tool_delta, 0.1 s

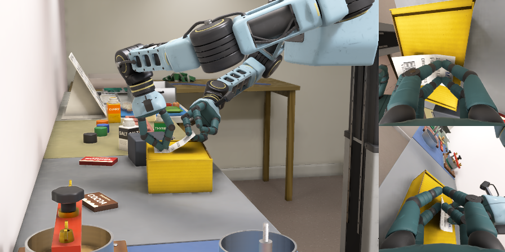R 17 257 1391, -26 30 -92, -63 -78 -8, 0, tips 18 -6 130, 19 8 130, -19 6 130, -19 -8 131. L -69 287 1380, 31 95 2, -95 31 -9, 0, tips 19 6 131, 19 -7 131, -19 -6 131, -19 7 131. Base. Camera 385, 0 17 98, 100 0 0

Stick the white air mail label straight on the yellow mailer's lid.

R499502501500500500513t500490501i500508501m500510501r500492501 L500504512500500500501t500495497i500508496m500507496r500493496 B500500500
